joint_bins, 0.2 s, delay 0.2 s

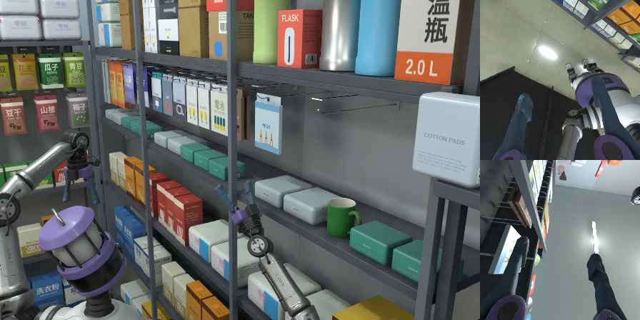R joints 69 71 -28 122 -30 -8 -39, 430 -276 1589, 49 51 70, -78 62 9, 100. L joints 166 19 -144 61 -26 115 -158, 409 260 1508, 0 0 -100, 0 -100 0, 100. Torso joints 325. Camera -915 -602 2073, 94 21 -27, 22 -98 0

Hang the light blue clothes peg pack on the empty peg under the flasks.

127 105 128 126 127 97 109 255 128 128 128 128 128 128 128 255 128
